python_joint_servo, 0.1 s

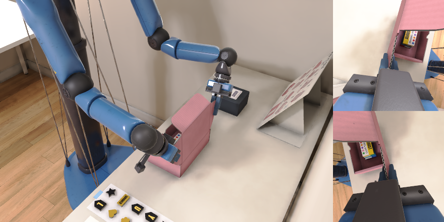R joints 5 25 68 36 -93 -92, 600 -133 141, 6 58 -81, 100 -4 4, 6. L joints 8 18 80 35 -92 -84, 577 154 141, 15 -56 -82, -98 -19 -4, 6. Torso joints 787. Base. Camera 1028 -712 937, -48 60 -64, 78 62 0
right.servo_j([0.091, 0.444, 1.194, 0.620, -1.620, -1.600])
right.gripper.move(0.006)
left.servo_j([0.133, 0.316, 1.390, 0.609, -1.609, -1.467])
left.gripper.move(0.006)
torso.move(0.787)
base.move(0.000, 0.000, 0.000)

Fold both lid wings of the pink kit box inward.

right.servo_j([0.092, 0.364, 1.311, 0.621, -1.562, -1.449])
right.gripper.move(0.000)
left.servo_j([0.126, 0.239, 1.490, 0.597, -1.536, -1.318])
left.gripper.move(0.000)
